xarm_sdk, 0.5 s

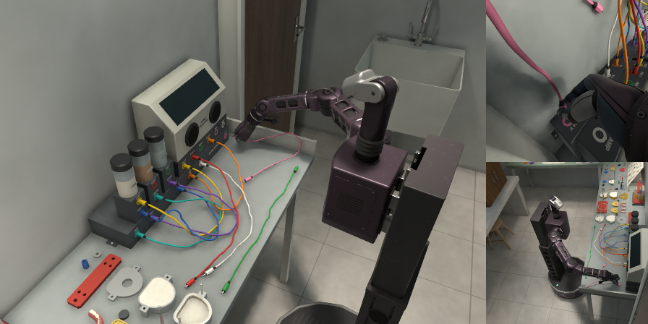R 639 -316 45, 67 -28 -69, -7 90 -43, 2, tips 13 29 104, 13 49 106, 6 38 53, -8 37 46, -18 35 42. Base. Camera -119 849 1012, 42 -66 -62, -84 -54 0
arm.set_servo_cartesian([639.3, -316.2, 45.1, -148.4, 35.5, -155.8])
arm.set_gripper_position(16)
arm.move_thumb(13.5, 29.3, 104.2)
arm.move_index(13.4, 49.2, 106.0)
arm.move_middle(5.7, 37.6, 52.5)
arm.move_ring(-8.3, 36.5, 46.5)
arm.move_little(-18.5, 35.2, 42.3)
base.move(0.0, 0.0, 0.0)

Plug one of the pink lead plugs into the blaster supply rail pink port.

arm.set_servo_cartesian([655.0, -313.5, 39.0, -147.6, 35.2, -152.9])
arm.set_gripper_position(3)
arm.move_thumb(14.5, 43.3, 99.2)
arm.move_index(15.4, 34.2, 100.0)
arm.move_middle(5.7, 37.1, 53.2)
arm.move_ring(-8.4, 36.3, 46.7)
arm.move_little(-18.0, 34.8, 42.6)
